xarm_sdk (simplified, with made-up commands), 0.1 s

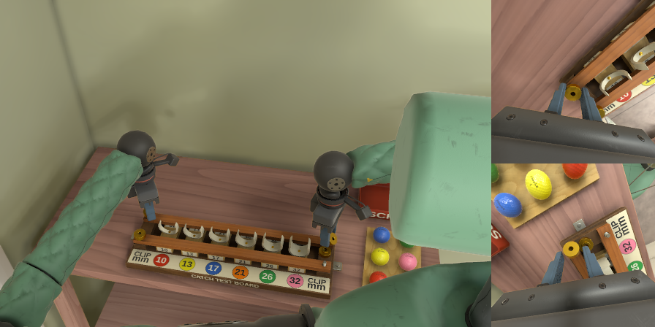R 623 -16 74, -2 -4 -100, -85 52 0, 36. L 742 425 68, 0 0 -100, -95 -31 0, 28. Base. Camera -148 223 1022, 74 -4 -67, -7 -100 -1
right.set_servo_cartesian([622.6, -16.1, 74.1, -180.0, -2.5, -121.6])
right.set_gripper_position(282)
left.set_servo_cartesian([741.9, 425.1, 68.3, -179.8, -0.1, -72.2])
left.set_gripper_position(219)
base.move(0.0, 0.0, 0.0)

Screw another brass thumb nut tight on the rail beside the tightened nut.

right.set_servo_cartesian([624.0, -15.0, 69.8, -180.1, -0.7, -121.6])
left.set_servo_cartesian([741.0, 425.0, 67.6, -180.1, 0.0, -100.0])
left.set_gripper_position(151)
